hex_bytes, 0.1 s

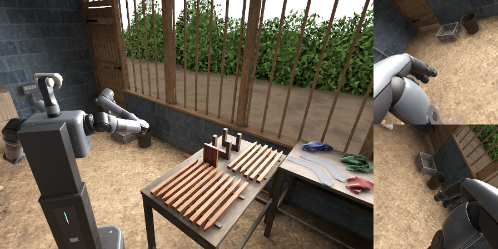R -606 674 1569, 0 100 0, -19 0 98, 96, tips 17 -13 122, 29 106 123, 6 107 125, -18 107 121. L -979 722 1449, 0 100 0, 19 0 -98, 96, tips 17 13 122, 29 -106 123, 6 -107 125, -18 -107 121. Base. Camera 1815, 0 44 90, 100 0 0

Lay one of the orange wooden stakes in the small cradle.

8008008008008008000008008008008008008008008008008008008008008008008008008000008008008008008008008008008008008008009887F774D
